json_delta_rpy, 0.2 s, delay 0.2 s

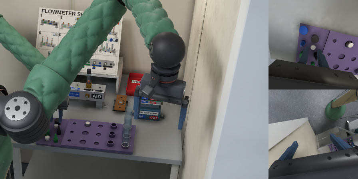R 80 -649 565, 0 0 -100, 0 100 0, 110. L 587 -104 59, 0 0 -100, 20 -98 0, 29. Base. Camera -871 -811 1272, 82 20 -54, 28 -96 7

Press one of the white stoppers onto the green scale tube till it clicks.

{"left": {"position": {"x": -0.2, "y": -0.2, "z": -0.5}}}
